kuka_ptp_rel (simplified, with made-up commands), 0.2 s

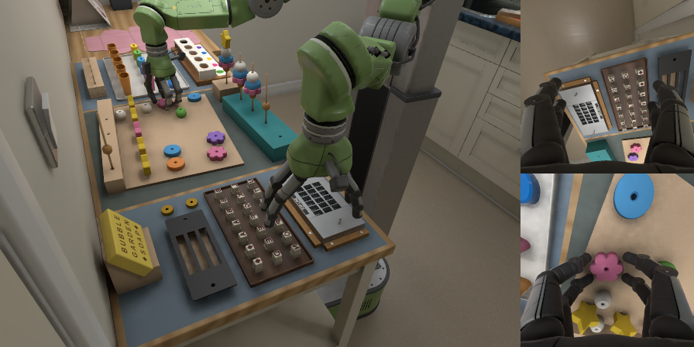R joints 8 -9 58 41 146 108 20, 507 -254 26, 0 0 -100, -47 88 0, 44, tips 18 -30 147, 18 30 147, -18 30 147, -18 -30 147. L joints 40 -33 75 67 124 143 -107, 347 424 148, 0 0 -100, 98 -18 0, 126, tips 18 74 147, 18 -74 147, -18 -74 147, -18 74 147. Torso joints 843. Base. Camera 581 799 576, -27 -72 -64, -94 34 2

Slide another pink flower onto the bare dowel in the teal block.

R: PTP_REL {A1 0.08, A2 0.15, A3 -0.30, A4 -0.07, A5 0.15, A6 -0.31, A7 0.07}
R: GRIP(34.9)
R: SET_thumb({thumb_x 0.0, thumb_y 6.1, thumb_z 0.0})
R: SET_index({index_x 0.0, index_y -4.4, index_z 0.1})
R: SET_middle({middle_x 0.0, middle_y -5.5, middle_z 0.2})
R: SET_ring({ring_x 0.0, ring_y 4.5, ring_z 0.2})
